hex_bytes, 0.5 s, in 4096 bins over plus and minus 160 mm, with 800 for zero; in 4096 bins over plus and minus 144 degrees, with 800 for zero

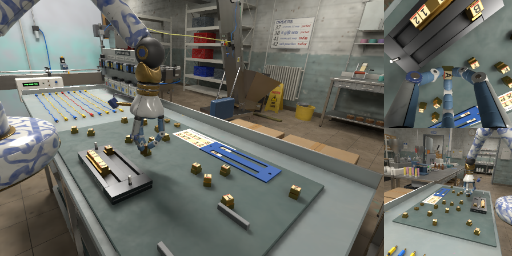R -125 262 545, -8 100 -2, 41 5 91, 15, tips 0 -17 146, 14 9 146, -11 6 145. Base. Camera 346, 2 35 94, 100 -4 0

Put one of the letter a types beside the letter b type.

C086BC8577D8827A4BFF480080F7F3800800800800800800800800800
